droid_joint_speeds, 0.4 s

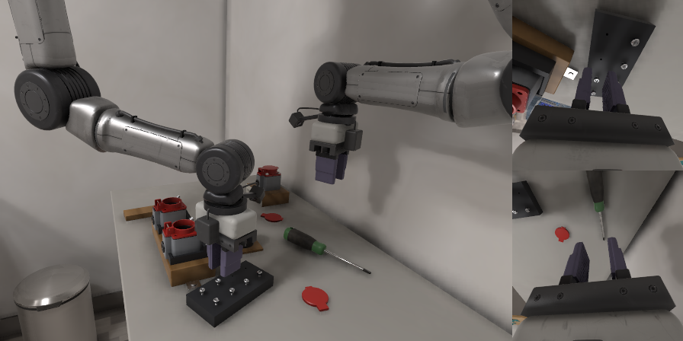R joints -6 39 -39 122 25 -90 -21, 261 -222 184, 0 0 -100, 94 -34 0, 30. L joints 5 5 -90 86 5 -81 67, 80 -79 57, 0 0 -100, -38 -92 0, 19. Torso joints 629. Base. Camera -353 -271 372, 91 30 -30, 33 -94 4

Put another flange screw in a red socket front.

[0.00, 0.00, 0.00, 0.00, 0.00, 0.00, 0.00, 0.68, 0.00, -0.01, 0.00, -0.03, 0.00, 0.01, -0.01, 0.79, 0.000, 0.000, 0.000, 0.000]
